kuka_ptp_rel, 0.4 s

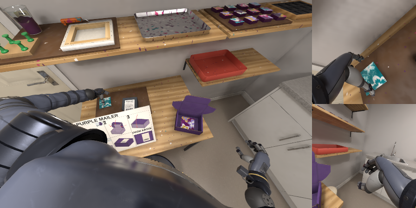R joints -50 35 5 129 -56 -28 121, 369 -340 241, 68 18 -71, 67 -55 50, 37, tips 15 21 124, 21 73 126, 4 73 125, -12 74 122, -27 75 110. L joints 4 72 -44 76 22 -24 76, 419 611 82, 1 4 -100, -85 -53 -3, 96, tips 15 12 123, 23 -106 124, 6 -106 126, -10 -41 66, -22 -39 59. Torso joints 899. Base. Head 22 58. Camera 114 26 795, 49 20 -85, 37 -93 0

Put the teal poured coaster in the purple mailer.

R: PTP_REL {A1 -0.08, A2 -0.08, A3 0.02, A4 0.05, A5 -0.12, A6 0.03, A7 0.03}
R: GRIP(37.0)
L: PTP_REL {A1 1.33, A2 -3.31, A3 -0.71, A4 -5.73, A5 2.95, A6 0.31, A7 -1.05}
L: GRIP(95.7)
